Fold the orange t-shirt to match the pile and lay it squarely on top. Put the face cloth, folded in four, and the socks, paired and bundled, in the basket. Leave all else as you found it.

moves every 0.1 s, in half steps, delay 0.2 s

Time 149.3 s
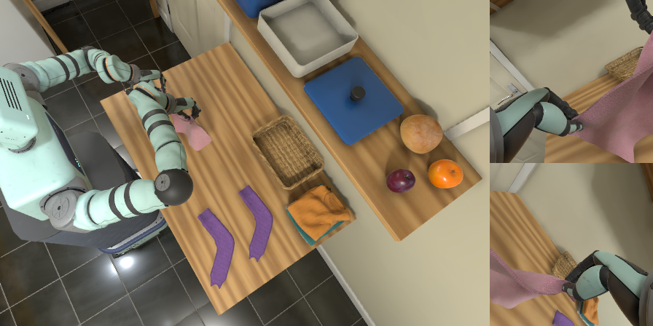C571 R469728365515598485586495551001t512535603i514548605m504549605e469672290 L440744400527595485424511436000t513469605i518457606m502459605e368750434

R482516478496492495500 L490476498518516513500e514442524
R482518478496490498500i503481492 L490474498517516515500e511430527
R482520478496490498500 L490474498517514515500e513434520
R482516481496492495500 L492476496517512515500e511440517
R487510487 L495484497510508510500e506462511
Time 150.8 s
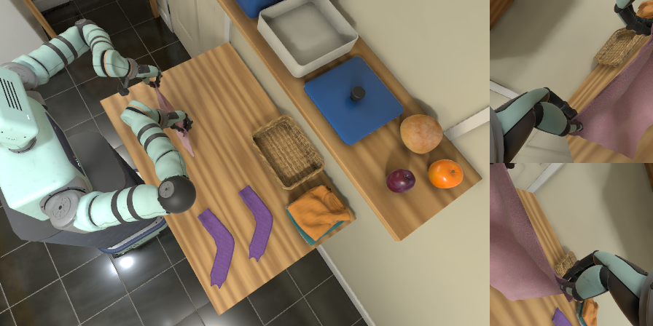C571 R464736357521596483579494561001t515534603i519548605m505548605e471675286 L436736400507600505411508454000t513469605i518457606m502459605e373725443

hold
hold
R499498498
hold
hold
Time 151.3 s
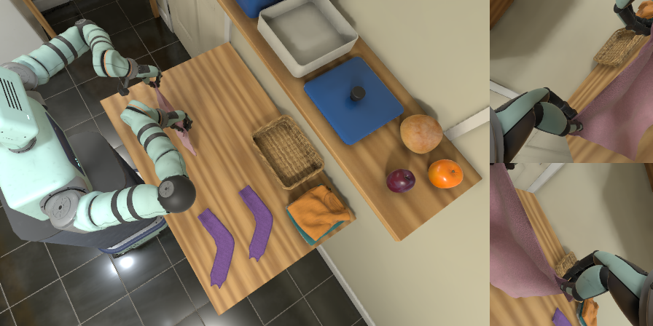C571 R463736357521596483579494561001t515534603i519548605m505548605e471675287 L436736400507600505412508454000t513469605i518457606m502459605e373725443

hold
hold
hold
hold
hold
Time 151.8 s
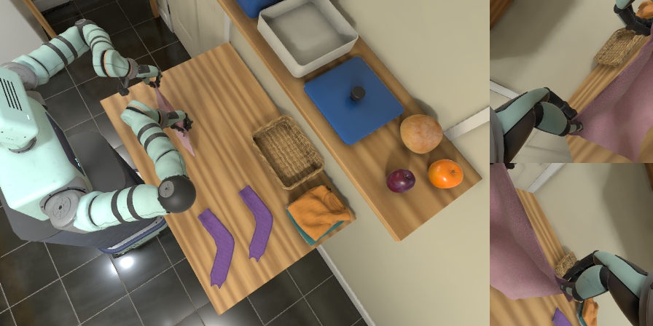C571 R464736357521596483579494561001t515534603i519548605m505548605e471675287 L436736400507600505412508454000t513469605i518457606m502459605e373725443

hold
hold
hold
hold
hold
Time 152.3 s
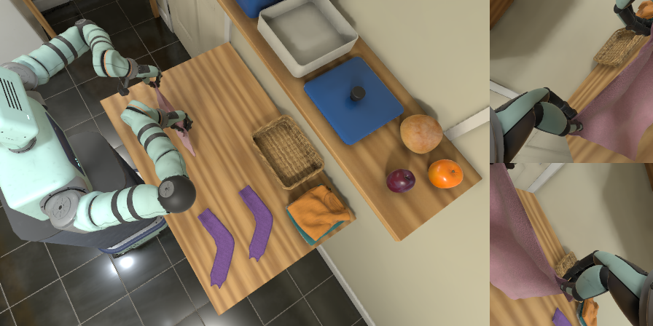C571 R464736357521596483579494561001t515534603i519548605m505548605e471675287 L436736400507600505412508454000t513469605i518457606m502459605e373725443

hold
hold
hold
hold
R499500498 L496500498
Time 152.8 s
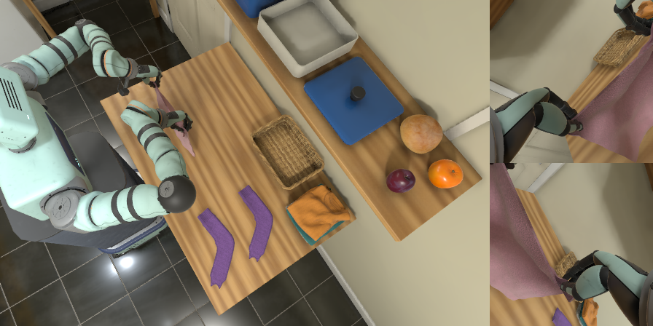C571 R464736357521596483579494561001t515534603i519548605m505548605e471675287 L436736400507600505412508454000t513469605i518457606m502459605e373725443

R499514498 L497514500
R500528500 L500528500
R501534502 L503534500
R504536502 L503536500e490552485
R504536502 L504536502e489554483
